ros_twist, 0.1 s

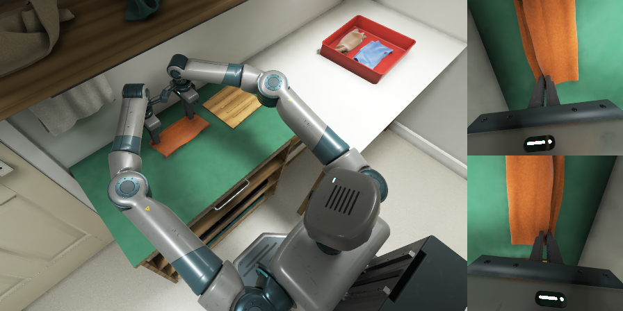R 781 -89 23, 0 0 -100, 100 -1 0, 9. L 769 93 23, 0 0 -100, -100 1 0, 6. Base. Camera 101 275 903, 38 -36 -85, -68 -74 0

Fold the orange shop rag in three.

right_twist: {linear: {x: -0.010, y: 0.004, z: -0.006}, angular: {x: 0.00, y: 0.00, z: 0.00}}
right_gripper: {position: 0.012}
left_twist: {linear: {x: -0.010, y: -0.001, z: -0.008}, angular: {x: 0.00, y: 0.00, z: 0.00}}
left_gripper: {position: 0.017}
cmd_vel: {linear: {x: 0.000, y: 0.000}, angular: {z: 0.00}}
